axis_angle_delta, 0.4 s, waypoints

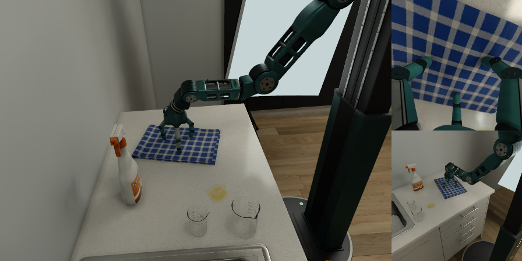R 608 -1 18, 0 0 -100, -90 44 0, 110, tips 0 -63 152, 54 31 153, -55 32 152. Camera 548 929 688, -1 -83 -56, -100 5 -5

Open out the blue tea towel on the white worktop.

position: -3.0 0.0 -0.2; rotation: 0.00 0.00 -1.00 28.9; gripper: 11.0; thumb: 0.0 0.0 0.0; index: 0.1 0.0 -0.1; middle: 0.0 0.0 0.1
